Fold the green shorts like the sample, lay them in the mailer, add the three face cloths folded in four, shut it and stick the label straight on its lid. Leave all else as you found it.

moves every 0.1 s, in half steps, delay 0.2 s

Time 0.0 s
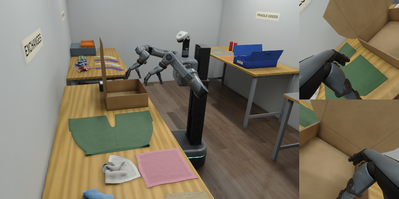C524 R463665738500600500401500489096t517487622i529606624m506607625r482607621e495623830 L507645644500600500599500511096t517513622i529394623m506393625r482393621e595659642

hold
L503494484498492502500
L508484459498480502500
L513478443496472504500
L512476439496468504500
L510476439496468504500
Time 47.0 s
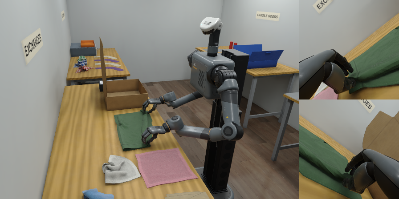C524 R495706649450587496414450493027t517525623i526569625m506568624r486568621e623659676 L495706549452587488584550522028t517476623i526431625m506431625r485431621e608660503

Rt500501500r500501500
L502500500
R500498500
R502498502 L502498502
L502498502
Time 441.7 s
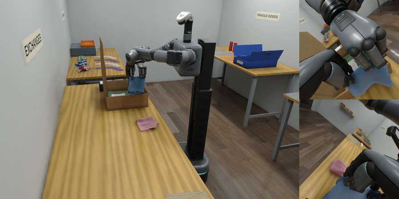C524 R487643675503599486525486404003t514531623i524548624m506552625r487549621e497628785 L466643670500600500525500403004t517464624i524444625m506444625r487451621e536583588

hold
hold
R502498502500500500500 L502498502
hold
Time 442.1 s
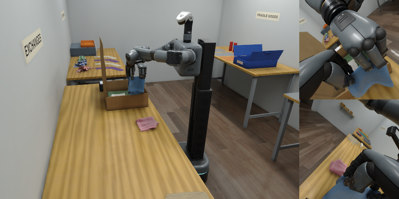C524 R487644675503599486525486404003t514531623i524548624m506552625r487549621e497628785 L465643670500600500525500403004t517464624i524444625m506444625r487451621e536583588

R500500500
hold
L498500498
L498500500
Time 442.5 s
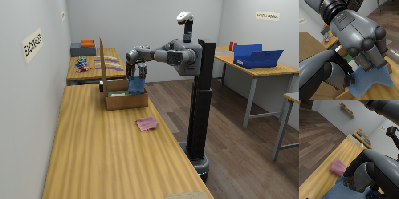C524 R487643675503599486525486404003t514531623i524548624m506552625r487549621e497628785 L466643670500600500525500403004t517464624i524444625m506444625r487451621e536583588

R496502520 L496500518
R490504545498502500500 L492502543498500500500
R488508561 L487504559496500498500
R488506565498500498500 L486504564496500498500
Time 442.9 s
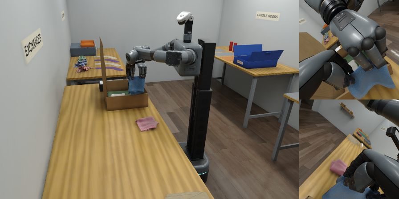C524 R486644679503599486525486404003t514531623i524548624m506552625r487549621e499629789 L465644674501600500525500403004t517464624i524444625m506444625r487451621e532584589

R488506563498500498500 L488504561496500500500
R489506559 L489504557496500502500e457496534
R491506557498500498500 L489504555496498500500
R489506557 L489504555496498500500
